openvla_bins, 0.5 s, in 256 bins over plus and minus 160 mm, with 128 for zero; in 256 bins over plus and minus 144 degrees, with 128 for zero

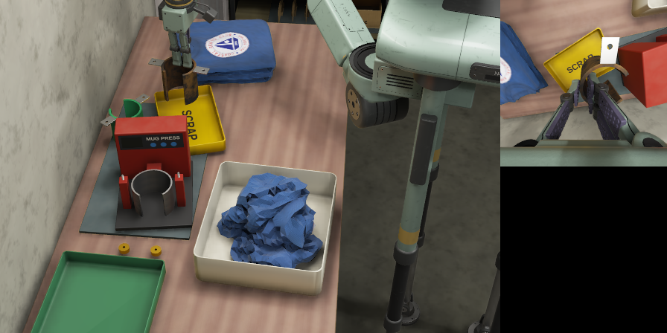R -153 -254 1928, 2 73 68, -32 65 -69, 12. Base. Camera 1354, -2 -73 -68

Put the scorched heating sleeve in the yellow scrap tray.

138 150 189 128 133 132 0 128 128 128
